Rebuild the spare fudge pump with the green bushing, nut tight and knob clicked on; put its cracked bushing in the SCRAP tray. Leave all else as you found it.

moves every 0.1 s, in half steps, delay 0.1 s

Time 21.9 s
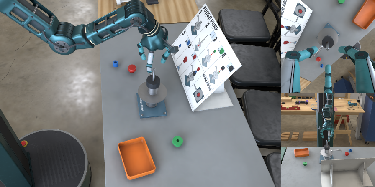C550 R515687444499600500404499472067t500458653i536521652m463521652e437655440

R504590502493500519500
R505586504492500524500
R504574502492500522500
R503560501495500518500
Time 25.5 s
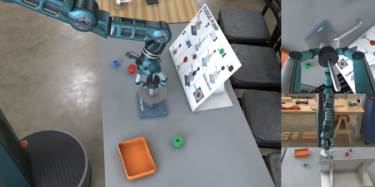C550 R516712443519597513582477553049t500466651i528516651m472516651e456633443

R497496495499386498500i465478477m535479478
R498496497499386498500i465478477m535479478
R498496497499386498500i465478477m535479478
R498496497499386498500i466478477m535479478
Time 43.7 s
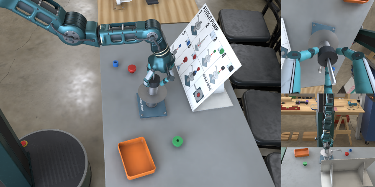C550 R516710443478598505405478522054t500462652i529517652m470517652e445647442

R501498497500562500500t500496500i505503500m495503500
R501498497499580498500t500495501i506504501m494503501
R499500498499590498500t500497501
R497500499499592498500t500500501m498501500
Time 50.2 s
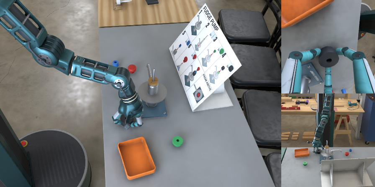C550 R490746419485598512422480560049t500468651i528516651m470517652e424664433

R503502501500500500500i462480476m539477475
Ri462480477m539477475
Ri462480477m539477475
Ri462480477m539477475
Rt500526489i467482481m534480480
R498502501501500502500t500511497i485492495m516491495
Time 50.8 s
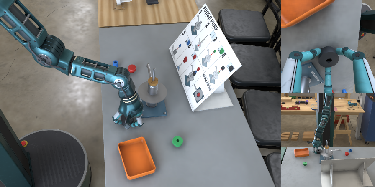C550 R490746419485598512422481560049t500468651i528516651m470517651e424664433

R498504501502500503500t500499500i500500501m500500501
Rt500499500i501500500m499500500
R498504501501502502500t500498500i500500499m499500499
Rt500497500i500500499m499501499
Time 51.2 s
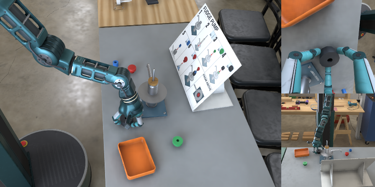C550 R490746419485598513423480560053t500468651i531518652m468518652e424664433

R498502501501498502500t500494501i502501500m497502500
R498482501t500491502i504503500m496502500
R498454501t500489502
R507428507500498500500t500494501
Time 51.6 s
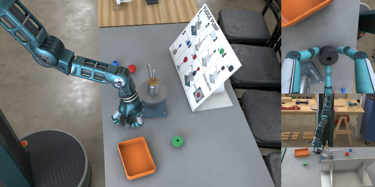C550 R490744419484598513422480560062t500461652i533519652m465520652e423664433

R516412518499498498500t500499500
R530404531497494495500
R540404540493492493500
R547404546493492493500m500500501
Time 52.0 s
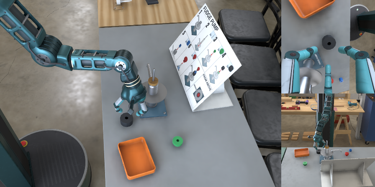C550 R495723425488599509419485557066t500458652i535520652m464521652e423665436

R548404545495492492500i500500501
R547404543495492492500
R545404544495492492500
R547404546495492492500
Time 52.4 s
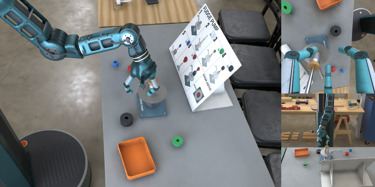C550 R506703434494600504416493553066t500458652i535520653m464521653e430660440

R545406544495492492500
R542424539496492493500
R534452535496492493500
R521504522
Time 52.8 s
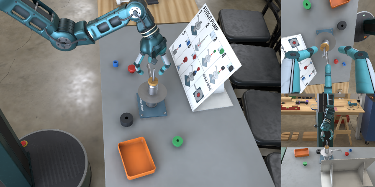C550 R514688441499600501413499549066t500458652i535520653m464521653e437655444

R510550508
R501584502
R500592500
R500584500
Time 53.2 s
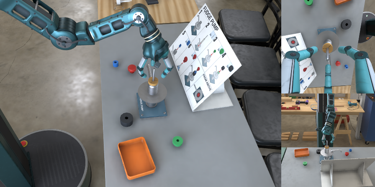C550 R516699443500600500412500548066t500458652i535520653m464521653e437655446

R500570500
R500542500
hold
hold
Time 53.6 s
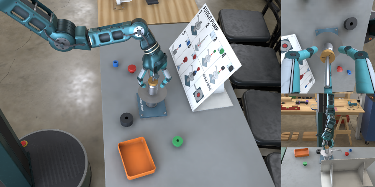C550 R516711443500600500412500548066t500458652i535520653m464521653e435657445

hold
Rt500501501i498499500m502499500
Rt500507501i493496500m507496500
R500500500500502500500t500511501i489494500m511494500
Rt500513500i489494500m511494500
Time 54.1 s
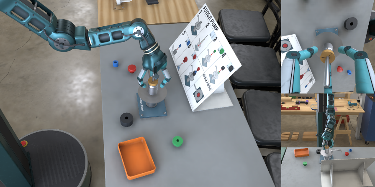C550 R516711443500600500412500548062t500460653i533519653m466520653e435657445

Rt500513500i490494500m511494500
R500500500t500509497i489494496m511494496
R500500500500498500500t500519492i477487488m523487488
R500498500t500527485i469482478m532481478
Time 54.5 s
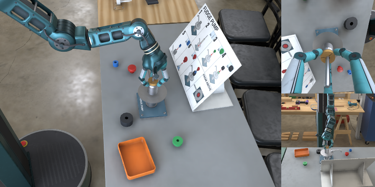C550 R516711443500600500413500549036t500473653i522513653m477514653e435657445

R500484500t500526487i470483480m531482480
R500466500t500527486i469482479m532481479
R500444500t500522490i474485485m527484484
R500428500
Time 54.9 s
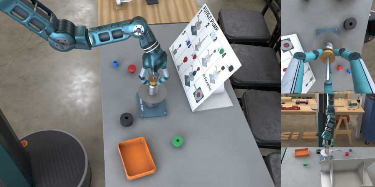C550 R516707443500600500412500548033t500475652i521512651m478513652e435657445

R500418500t500522489
R500418500i474485484
R500428500t500524488i472484482m529483482
R500442500t500526486i469482479m532481478
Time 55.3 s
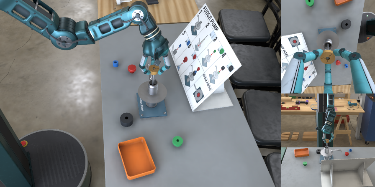C550 R516690443501600500412501548033t500475652i521512651m478513652e438654446

R500468500t500526487i470482480m531481479
R500488500t500522490i474485485m527484484
Rm527484484
Ri474485484
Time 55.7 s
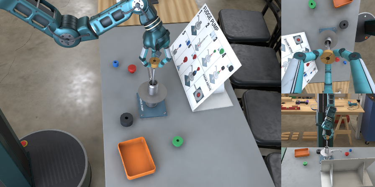C550 R516684443500600500412500548033t500475652i521512651m478513652e440653446

R499502498501500497500
R495506484500502486500
R491512468500506474500
R485518450500510460500
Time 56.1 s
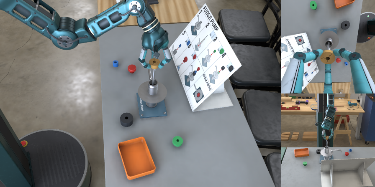C550 R515686440510600500413508549033t500475652i521512651m478513652e434657444

R481522438499512451500
R477528431497514444500t500524488i472484483m529483482
R479532430495514444500t500527486i469482479m532481478
R480536429493514445500t500529484i466480476m535479475
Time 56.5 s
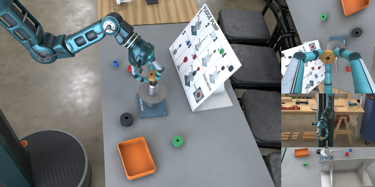C550 R512691427545589495428540557033t500475652i521512651m478513652e412670440

R482540428492516448500t500531483i464479474m537478473
R483540433492514455500m537478473
R484538442492512465500m536478473
R486538445492512472500
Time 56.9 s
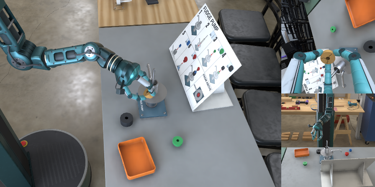C550 R509698412570570485450563560033t500475652i521512651m478513652e395675439

R488542437498514497500t500529483i466480475m535479474
R487548425506516524500t500525487i471483481m530482480
R491546420511518543500t500527485i468481478m533480477
R492548424516516551500t500530483i465479474m536478473
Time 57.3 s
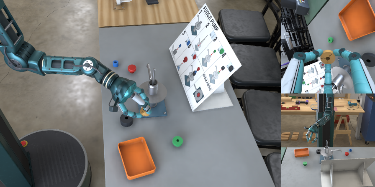C550 R506708397560577480451556567033t500475651i521512651m478513652e398674436

R492544432519514552500m537478473
R491540434520514554500m536478473
R491538439519512552500m536478473
R493536441523512550500m536478473
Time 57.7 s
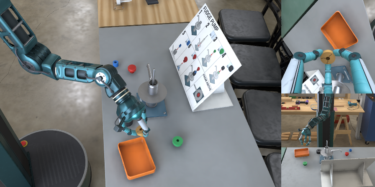C550 R504716385530595487443529577033t500475651i521512651m478513652e411670430

R493530449521510544500
R494520458516508535500
R496512476509506521500
R497504492
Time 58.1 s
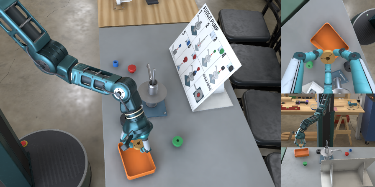C550 R501722376501600500444501583033t500475651i521512651m478513652e429658419

Rm536478474
Rt500524488i471483482m530482481
Rt500521490i474485485m527483484
R502508499m527483484e500506500
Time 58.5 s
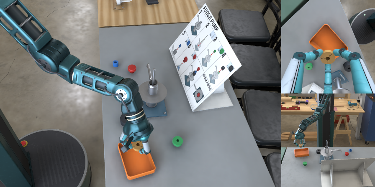C550 R501722376500600500444500583033t500475652i521512652m478513652e432656417

R502522499m527483484e500520500
R500534500e500534500
R500536500m527483484e500540500
R500526500m527483484e500530500
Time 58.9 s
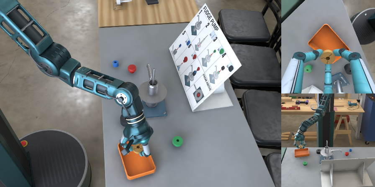C550 R501728375500600500444500583033t500475652i521512652m478513652e432659417

R500510500m527483483
Rm527483483
Rm527483484
Rm527483484
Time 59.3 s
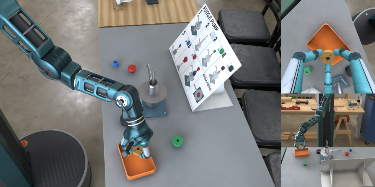C550 R501730375500600500444500583033t500475652i521512652m478513652e432663417

Rm527483484
R499508503m527483483
R503528508m527483483
R502548511m527483484
R503556508t500523489i473484483m528482482
